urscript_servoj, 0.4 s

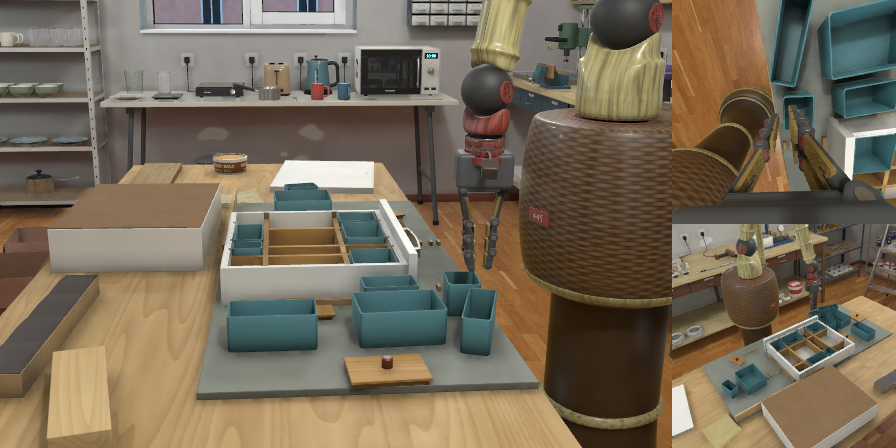R joints -19 15 48 102 2 14 132, 431 144 107, 0 1 -100, 91 -41 0, 16. Torso joints 364. Base. Camera 1141 1200 509, -38 -89 -27, -92 39 0
servoj([-0.3386, 0.2602, 0.8374, 1.7880, 0.0304, 0.2509, 2.3046])
rq_move(224)
set_torso([0.364])
set_base([0.000, 0.000, 0.0000])

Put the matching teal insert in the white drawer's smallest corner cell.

servoj([-0.3400, 0.2995, 0.8558, 1.7649, 0.0010, 0.2121, 2.3432])
